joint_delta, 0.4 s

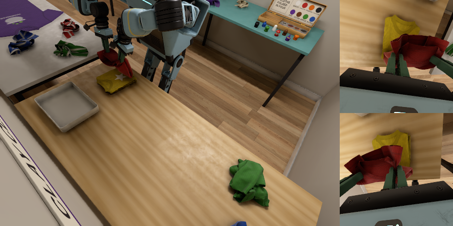R joints 102 35 -93 131 -105 77 -84, 343 -65 207, 13 21 -97, 4 -98 -21, 8. L joints 130 26 -121 132 82 -51 104, 338 61 209, 13 -21 -97, -3 -98 21, 7. Torso joints 483. Base. Camera 825 816 844, -51 -37 -78, -68 72 10

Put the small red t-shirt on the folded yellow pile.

R470502476562440507563501 L467478495557406483620501 B500500500
